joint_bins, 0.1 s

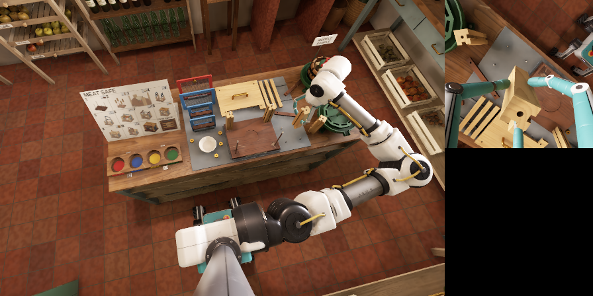R joints 107 86 -92 120 97 -101 -64, 433 -473 255, 1 -1 -100, -15 99 -1, 33, tips 0 -21 198, 21 11 199, -21 11 199. Torso joints 371. Base. Camera 53 -24 1070, 35 -7 -93, -21 -98 -1

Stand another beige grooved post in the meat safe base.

133 125 131 134 137 123 144 27 128 128 128 128 128 128 128 128 128 128 128 128 128
